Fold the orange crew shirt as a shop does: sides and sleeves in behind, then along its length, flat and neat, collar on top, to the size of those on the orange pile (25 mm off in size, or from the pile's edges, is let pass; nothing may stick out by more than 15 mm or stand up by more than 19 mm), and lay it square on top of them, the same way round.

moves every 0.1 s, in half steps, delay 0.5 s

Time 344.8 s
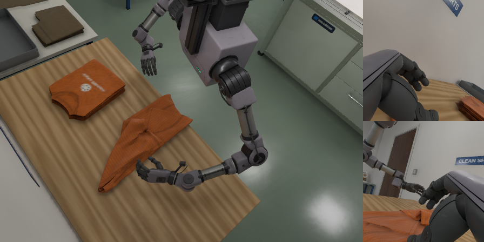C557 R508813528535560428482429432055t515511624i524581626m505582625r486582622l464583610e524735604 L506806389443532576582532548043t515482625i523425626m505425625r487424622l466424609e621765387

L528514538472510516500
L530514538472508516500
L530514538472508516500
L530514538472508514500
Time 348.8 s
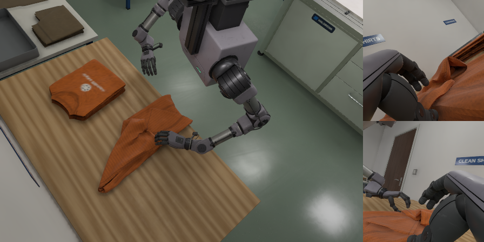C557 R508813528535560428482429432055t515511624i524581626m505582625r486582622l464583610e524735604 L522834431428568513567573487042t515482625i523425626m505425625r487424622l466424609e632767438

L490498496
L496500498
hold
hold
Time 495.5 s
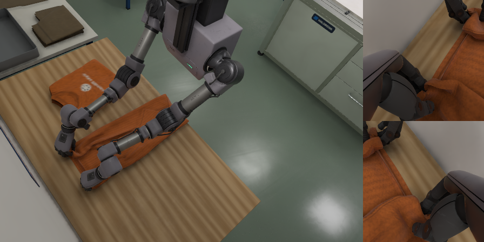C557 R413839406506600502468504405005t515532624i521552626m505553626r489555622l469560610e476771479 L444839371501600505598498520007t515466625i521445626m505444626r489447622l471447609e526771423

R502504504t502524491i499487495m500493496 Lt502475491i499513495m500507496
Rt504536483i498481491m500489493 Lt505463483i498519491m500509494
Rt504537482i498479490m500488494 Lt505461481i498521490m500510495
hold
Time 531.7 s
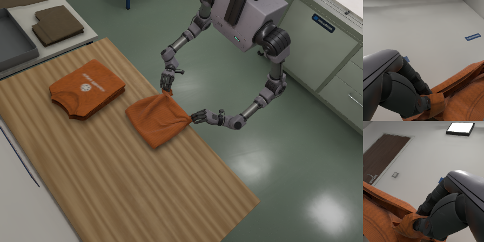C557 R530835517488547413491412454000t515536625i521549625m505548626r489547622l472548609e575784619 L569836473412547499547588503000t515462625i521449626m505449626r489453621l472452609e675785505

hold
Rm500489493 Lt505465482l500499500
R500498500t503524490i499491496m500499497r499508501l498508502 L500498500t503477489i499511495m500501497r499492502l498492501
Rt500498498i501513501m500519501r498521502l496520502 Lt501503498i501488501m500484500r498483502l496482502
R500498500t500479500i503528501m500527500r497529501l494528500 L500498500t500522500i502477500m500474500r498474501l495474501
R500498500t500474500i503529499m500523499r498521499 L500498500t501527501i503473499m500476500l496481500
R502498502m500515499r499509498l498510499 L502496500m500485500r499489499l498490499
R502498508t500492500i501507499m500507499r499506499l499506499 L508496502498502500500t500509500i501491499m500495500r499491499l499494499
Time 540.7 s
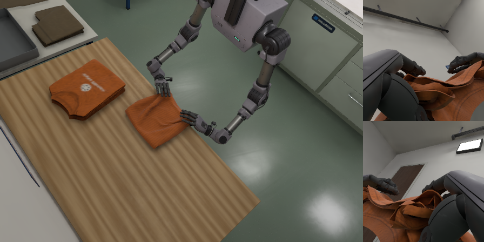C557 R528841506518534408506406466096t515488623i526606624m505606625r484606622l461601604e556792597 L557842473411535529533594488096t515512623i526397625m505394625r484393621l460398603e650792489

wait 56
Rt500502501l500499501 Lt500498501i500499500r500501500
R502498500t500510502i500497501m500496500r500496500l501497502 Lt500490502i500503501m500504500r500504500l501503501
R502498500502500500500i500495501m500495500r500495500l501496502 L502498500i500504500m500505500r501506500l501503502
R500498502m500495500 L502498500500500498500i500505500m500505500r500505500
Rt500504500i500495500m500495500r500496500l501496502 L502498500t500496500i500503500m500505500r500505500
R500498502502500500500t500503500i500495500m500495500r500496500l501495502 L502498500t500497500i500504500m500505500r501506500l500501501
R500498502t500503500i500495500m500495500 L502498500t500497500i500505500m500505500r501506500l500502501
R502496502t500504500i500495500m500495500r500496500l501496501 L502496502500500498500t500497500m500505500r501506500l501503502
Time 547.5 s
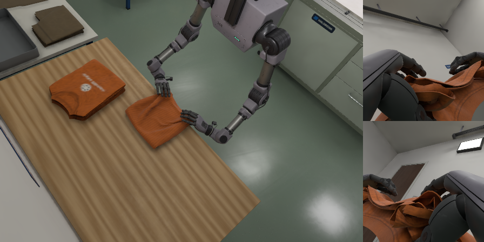C557 R528841507518536408506407465083t515499625i525597626m505598625r485598622l462592608e557791598 L558841473411536529534593488082t515500625i525404626m505402625r485403621l461402605e652792489

R500492502502500500500t500504500i500495500m500495500r500496500l501496500 L504492502500500498500t500497500i500504500m500505500r500505500l501504502
R500492502t500504500i500495500m500495500r500496500l501497500 L502492502t500497500i500505500m500505500r500505500l500502501
R502494504504500500500i500495500m500495500r500496500l501497500 L504494502500500496500t500497500m500505500r500505500l501503501
R502496504504500500500t500504500i500495500m500495500r500496500l501496500 L504496502498500496500t500497500i500505500m500505500r500505500l501506501
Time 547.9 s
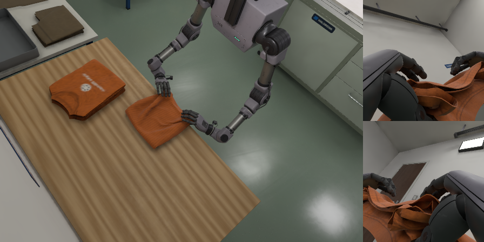C557 R529840507518537409507407464074t515503625i525592626m505592625r485595622l463588609e558791600 L558840474412537529535593488074t515497625i525409626m505408625r485410621l462406607e654791490

R504496502504500502500t500504500i500495500m500495500r500496500 L504496502498500496500t500497500i500505500m500505500r500505500l501507501
R502496502504500502500t500504500i500495500m500495500r500496500l501497500 L502496500498500496500t500497500i500505500m500505500r500505500l501505500
R502496502504500500500t500504500i500495500m500495500r500496500l501497500 L502496500498500496500t500497500i500505500m500505500r500505500l501504500
R502496504506500500500t500504500i500495500m500495500r500495500l501497500 L502496502500500496500t500496500i500505500m500505500r500505500l501504500
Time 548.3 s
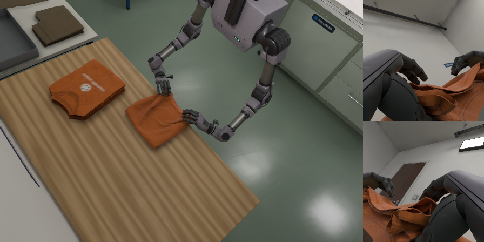C557 R529838508518538409507408462062t515508625i524584625m505585625r485589622l465581610e559791603 L559838474412539529537592487064t515493625i524415626m505415625r486417621l463409608e657791492

R502494504t500504500i500495500m500495500r500495500l501497500 L504496502500500496500t500496500i500505500m500505500r500505500l501504500
R502498504504500502500t500504500i500495500m500495500r500495500l501496500 L504498502498500496500t499496500i500505500m500505500r500505500l501504500
R500500502504500502500t500504500i499495500m500495500r500495500 L504498502498500496500t499495500i499505500m500505500r500505500l501504500
R500500502504500500500t500505500i500495500m500495500r500495500l501496500 L502500500498500494500t500495500i499505500m500505500r500505500l501504500
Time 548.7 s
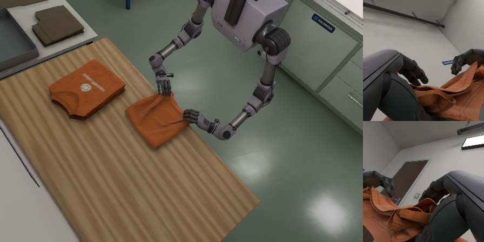C557 R529837509518542411508409459051t515512625i523578625m505579625r486584622l466577610e561790605 L560838474414542528540591486054t515490625i523421626m505421625r487423621l464417610e659790493

R502500504504500500500t500505500i499495500m500495500r500495500l501496500 L502502500t500495500i499506500m500505500r500505500l501504500
R502502504506500502500t500505500i499495500m500495500r501494500l501495500 L504502502498500496500t500494500i499506500m500505500r500505500l501504500
Rt500505500i499495500m500495500r501494500l501494500 L504500502498500496500t500494500i499506500m500505500r500505500l501504500
R502500502504500500500t500505500i499494500m500495500r501494500l501494500 L502500500500500496500t500494500i499506500m500505500r500505500l501504500
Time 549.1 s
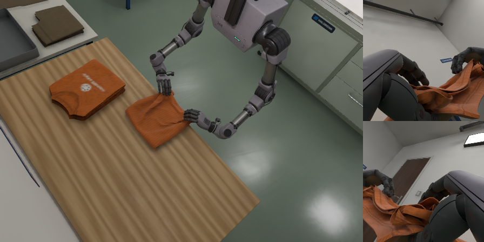C557 R530837510517545412508411456041t515517625i523572625m505573625r486578622l467572610e562790607 L560837475415545528542589485044t515486625i523427626m505427625r487429621l466422610e661790494

R500500502504500500500t500506500i499494500m500495500r501494500l501494500 L502502500500500496500t500494500i499506500m500505500r500505500l501505500
R500502504t500506500i499494500m500495500r501494500l501494500 L502502500t500494500i499506500m500505500r500505500l501505500
R500504504t500506500i499494500m500495500r501494499l501494500 L504504500t500494500i499506500m500505500r500505500l501505500
R500506502t500506500i499493500m500495500r501494499l501493500 L504504498t500494500i499506500m500505500r500505500l501506500
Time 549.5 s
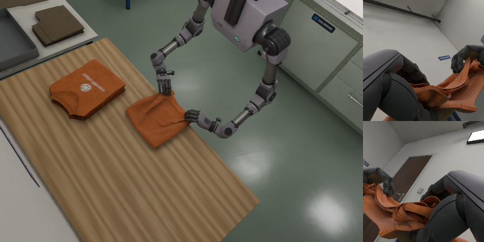C557 R530837510517548414509412453029t515522625i522566626m505567625r487572622l468567610e563789608 L561838475417548528546588484031t515479625i522434626m505433625r488435621l467428610e663790495

R498506502t500507500i499493500m500495500r501494500l501493499 L502504498t500494500i499507500m500505500r500505500l501506500
R498504504t500507499i499492499m500494500l501493499 L502506498t500493500i499507500m500505500r500505500l501506500
R500504504t500508499i499491498m500494500r500495500l501494500 L504506500t500493499i499508498m500506499r500506500l501506500
R500506504t500505499m500493499r501494499 L504506500t500492499m500506499r501506500l501506500
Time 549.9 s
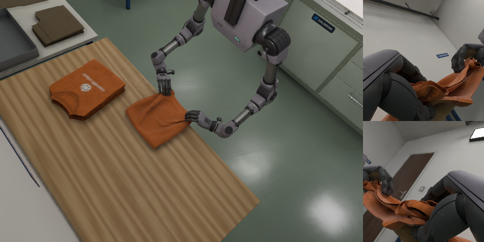C557 R530838511517550415509413451017t515528625i522559626m505561625r488564622l469559610e563789609 L562838475418550528547587484017t515473625i521441626m505439625r488441622l468433610e663789495

R500506502i500495499m500492499r501493499 L504504500t501496499m500506500r501507499l501506500
Rm500492499 Li500503499m500506499l501506500
R502502502502500500500t502520494i499489496m500494497r501492500 L502502500t501492498i500504499m500502499r500504498l501507500
Rt504534487i499482492m500491494 Lt502478494i499510497m500504497r500505498
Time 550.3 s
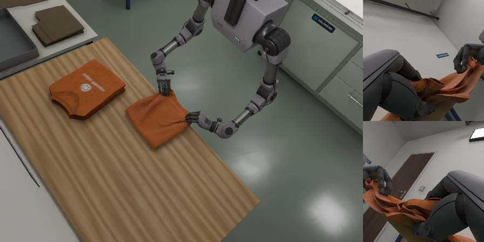C557 R530838511517550415509413451009t514531626i521555627m505556626r488559622l471551609e563789609 L562839474418550528547587484007t514468625i521448626m505445626r489446622l469441610e663789494

Rt506544480i498477489m500488492 Lt504466487i499517493m500508495r501507497
Rm500488493r501491496 Lt505459481i498522490m500511494r501508496l500501499
Rr501490495
Lm500512494
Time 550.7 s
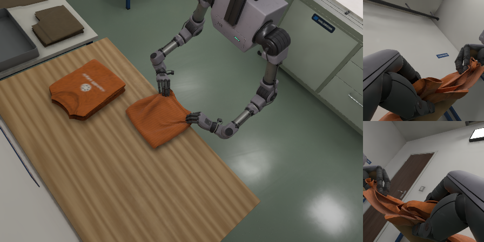C557 R530839512517550415509413451008t514529626i521552626m505552628r489554622l472548610e562789609 L563839474418550528547587484006t515469626i521448626m505449627r489449623l471448610e663789494

Rr501491496
Lt505460481r501507497
hold
R500502504 Li498522489
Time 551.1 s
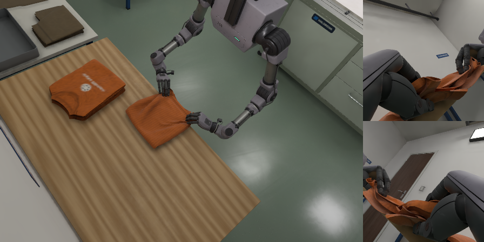C557 R530839512517550415509413451005t514532625i521552626m505553627r489552624l472548610e563789609 L563839474418550528547587483003t514466625i521449626m505447626r489449623l472452609e663789494

R498492502506500494500 L500492500504498494500
R498482500510500490500 L498480498508498490500
R496476498510502488500 L498474496510500488500i498523489
R494472496510502488500 L496472494512500488500
R494472496510500490500 L496472496512500490500r501507497
R494472498508500490500 L496472496510500490500
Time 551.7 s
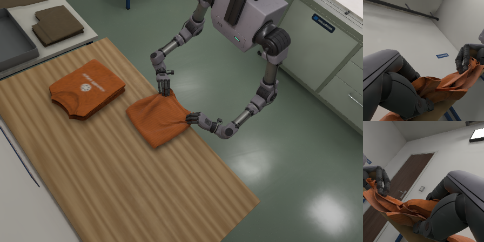C557 R529838512518551416508414450005t514532625i521552626m505553626r489552623l472548610e563789609 L562839474418551528548586484003t514465625i521448626m505447627r489449623l472452609e664789495

R494474498508500488500 L496472496510500490500
R494472496508500488500 L494472494510498490500
R492470494508502488500 L494472492510498490500
R490468492508502486500 L492470492512498490500
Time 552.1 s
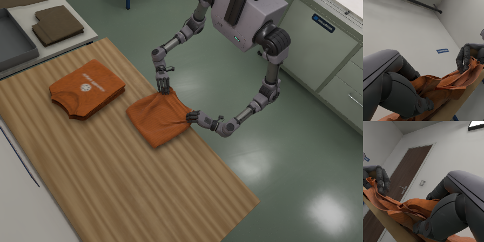C557 R529833511522555420501418443005t514532625i521552626m505552626r489550623l472548610e564788613 L562833473423555532556583491003t514465625i521447626m505447627r489451623l472452609e667788496

R488464490510502484500 L488464488514498490500
R484460488510502484500 L486460486516498488500
R486462488510502484500 L488462486516498488500
R488470490508502486500 L490468490512498490500
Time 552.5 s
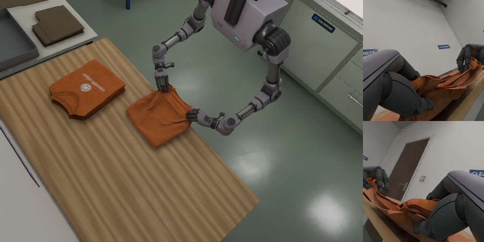C557 R527827510527558423493422438005t514532625i521552626m505552626r489550623l472548610e564787615 L561827472428559536562578498003t514465625i521447626m505447627r489451622l472452609e669787496

R494482496506500492500 L494480496506500494500
R498494500502500498500 L498494500502500498500
hold
L502502500
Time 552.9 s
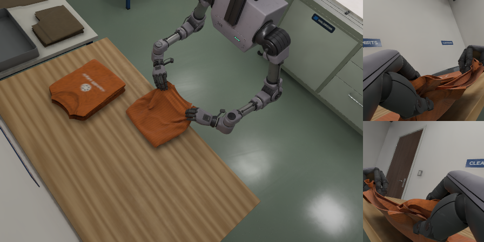C557 R525819508534560427483428433005t513532625i521552626m505552626r489550623l472548610e564787615 L558819470432560542569572507003t514465625i521447626m505447627r489451622l472452609e669787495

hold
hold
hold
hold
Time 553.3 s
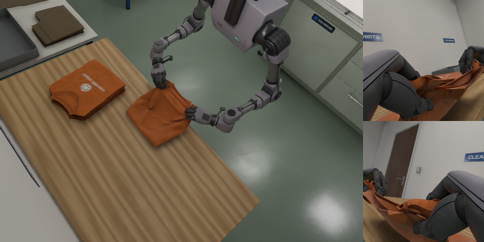C557 R524816507536560429481430431005t513532625i521552626m505552626r489550623l472548610e563787615 L558817469434561544571570509003t514465625i521447626m505447627r489452622l472452609e669788495

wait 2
R490476492506502490500 L492476490510498494500
R480452484510504480500 L482450482518496488500
R472440480512504478500 L476440476520496484500
R474442480512504478500 L476442478522496486500
R474444480512506478500 L476444478520494488500
R472446476510506480500 L474446474518492488500
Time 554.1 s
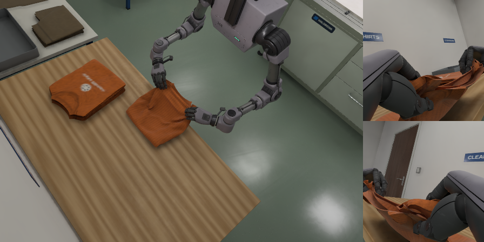C557 R524816507536560429480431431005t513532625i521552626m505552626r489550623l472548610e563787615 L558817469434561545571569510003t514465625i521447626m505447627r489452622l472452609e668788495

R470446474508508480500 L472446474518492488500
R470446474508508480500 L472444474518492488500
R470446476510508480500 L472444474518492488500
R470446476510508482500 L472448474518492488500
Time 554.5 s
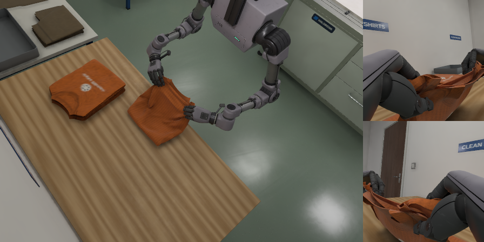C557 R519804503544560433467442426005t513532625i521552626m505552626r489550623l472548610e559788611 L553804465439560552578559523003t514465625i521447626m505447627r489452622l472452609e664789492

R470446476510508482500 L472446474518492488500
R472446476510508480500 L474446474518492488500
R474450476508508482500 L474450476516492490500
R474454478508508484500 L476454478516492490500
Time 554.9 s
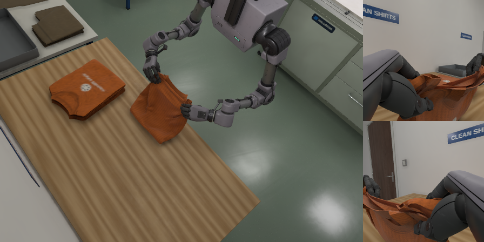C557 R512792498550557435455453424005t512532625i521552626m505552626r489550623l472548610e554790604 L547792459442558557581547535003t514465625i521447626m505447627r489452622l472452609e655791489

R474458480510510486500 L476456478514490490500
R476458480510510486500 L476458478512490490500
R476456480510510486500 L476458478514490488500
R474456478508510486500 L476458478514490488500
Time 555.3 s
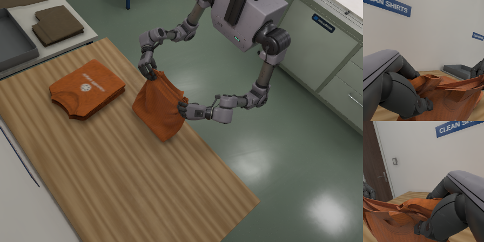C557 R506780493554554436444466424005t512532625i521552626m505552626r489550623l472548610e549791594 L541780454444555561583534545003t514465625i521447626m505447627r489452622l472452609e645792484

R476458478508510486500 L478458478512490490500
R478458480510510486500 L480458480512490490500
R484466488508508488500 L486464486510492492500
R492474494506506492500 L492472494506494494500
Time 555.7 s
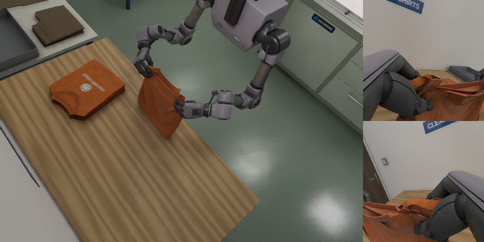C557 R501771488556552436436478426005t511532625i521552626m505552626r489550623l472548610e543790584 L536771449443553563581522554003t513465625i521447626m505447627r489452622l472452609e633791480

R496472498506506492500 L496472498506494492500
R496470496506506492500 L496470496508494492500
R494470494506504494500 L494470494506494494500
R496476496506504494500 L496476496506496494500
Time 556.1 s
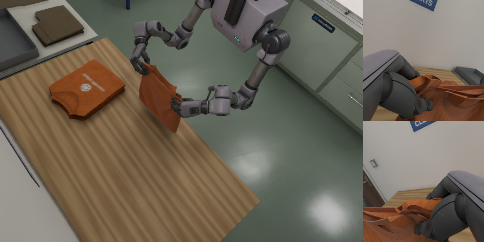C557 R496761484557551435429490430005t511532625i521552626m505552626r489550623l472548610e538788574 L531762445443551564578511561003t513465625i521447626m505447627r489452622l472452609e623789477

R498486500 L498486498
hold
hold
hold
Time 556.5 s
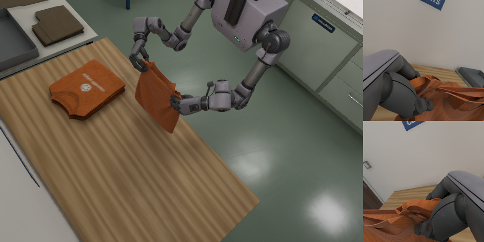C557 R495755483557550435425497433005t511532625i521552626m505552626r489550623l472548610e535787568 L530756444443551564576503565003t513465625i521447626m505447627r489452622l472452609e616787475

hold
hold
hold
hold
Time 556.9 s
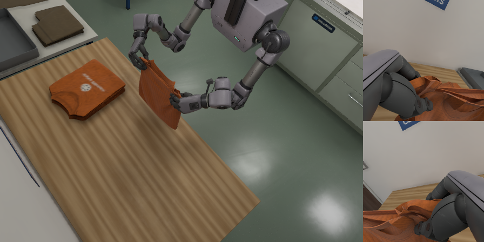C557 R495753483557550435425500434005t511532625i521552626m505552626r489550623l472548610e534786566 L529753444443551565575500566003t513465625i521447626m505447627r489452622l472452609e615786474

hold
hold
hold
hold
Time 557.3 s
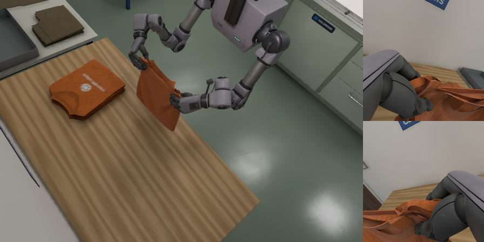C557 R495753483557550435425500434005t511532625i521551626m505552626r489551623l472548610e534786566 L529753444443551565575500566003t513465625i521447626m505447627r489451622l472452609e615786474

hold
hold
hold
hold
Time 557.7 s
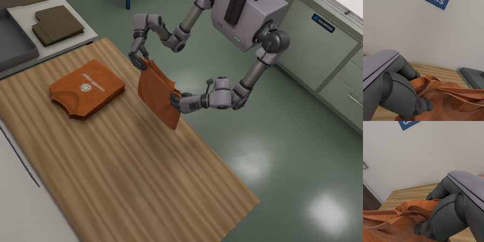C557 R495753483557550435425500434005t511532625i521551626m505552626r489550623l472548610e534786566 L529753444443551565575500566003t513465625i521447626m505447627r489452622l472452609e615786474

hold
hold
hold
hold
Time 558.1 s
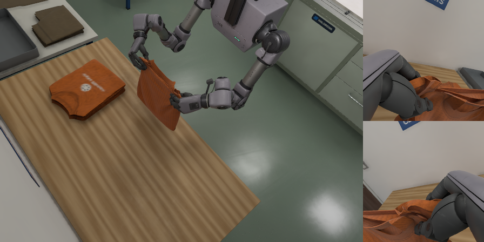C557 R495753483557550435425500434005t511532625i521551626m505552626r489550623l472548610e534786566 L529753444443551565575500566003t513465625i521447626m505447627r489452622l472452609e615786474

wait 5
R498490500e500490500 L500490500e500492502
R498474500e500474500 L500476500e500476502
R498462500e500462500 L500462500e500462502
R500462500e502460502 L500462498e502460502
R500472500e502470500 L502470500e502470500
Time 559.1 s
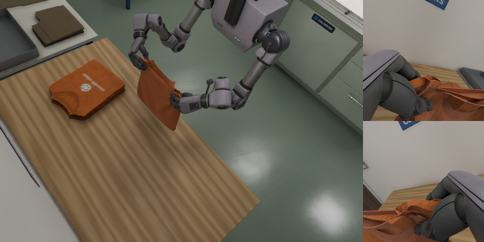C557 R495753483557550435425500434005t511532625i521551626m505552626r489550623l472548610e534786566 L529753444443551565575500566003t513465625i521447626m505447627r489452622l472452609e615786474

R500488500e500486500 L502486500e500486500
hold
hold
hold
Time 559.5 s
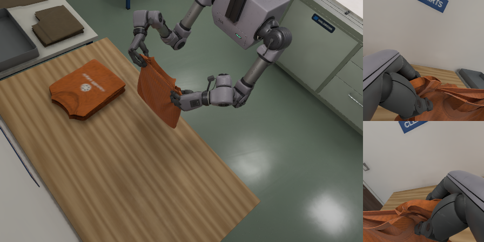C557 R494746483557550435425500434005t511532625i521551626m505552626r489550623l472548610e534779566 L529746444443551565575500566003t513465625i521447626m505447627r489452622l472452609e615779474

hold
hold
hold
hold
hold
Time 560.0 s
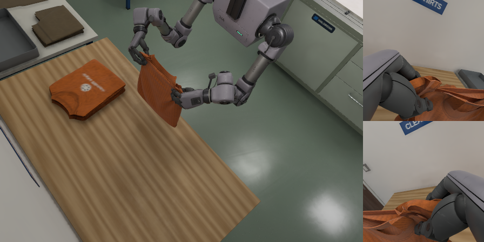C557 R494744483557550435425500434005t511532625i521551626m505552626r489550623l472548610e534777566 L529744444443551565575500566003t513465625i521447626m505447627r489452622l472452609e615777474

B500498500
B500493501
B500485503
B500476505
B500467506
B501460508
B501454509
L500500498 B500447510
